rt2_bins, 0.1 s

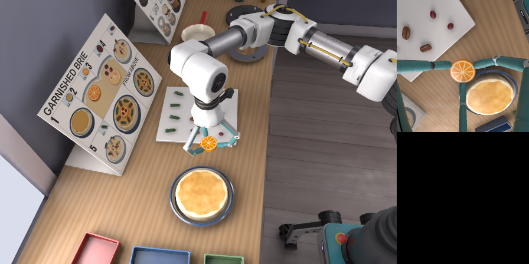R 591 -156 65, 0 0 -100, -33 95 0, 47, tips 0 -31 176, 26 15 176, -25 15 176. Camera 548 341 841, 8 -58 -81, -100 -8 -5

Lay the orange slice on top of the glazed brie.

0 131 149 128 128 128 128 209 128 128 128 128 128 128 128 128 128
